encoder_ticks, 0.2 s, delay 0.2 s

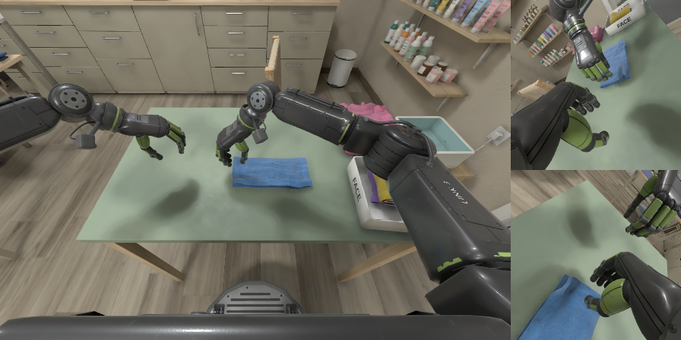R joints 77 12 -79 75 92 -69 -34, 488 62 67, 1 -11 -99, -5 99 -11, 26, tips 15 27 124, 21 67 125, 4 67 125, -13 68 122, -27 70 110. L joints 93 67 -99 98 124 -51 -51, 479 245 116, 5 -13 -99, -36 92 -14, 46, tips 15 -17 124, 21 -77 125, 4 -78 126, -13 -78 122, -28 -80 109. Torso joints 361. Base. Head 0 52. Camera 98 2 523, 61 0 -79, 0 -100 0
2925,2189,1155,2907,3096,1263,1661,26,15,27,124,21,67,125,4,67,125,-13,68,122,-27,70,110,3112,2809,925,3161,3463,1465,1462,46,15,-17,124,21,-77,125,4,-78,126,-13,-78,122,-28,-80,109,361,0,0,2048,2047,2639

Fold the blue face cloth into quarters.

2900,2188,1147,2900,3080,1282,1649,26,15,27,124,21,67,125,4,68,125,-13,69,122,-27,71,110,3112,2809,925,3161,3463,1465,1462,46,15,-16,124,21,-77,125,4,-78,125,-13,-78,122,-27,-80,109,361,0,0,2048,2047,2639
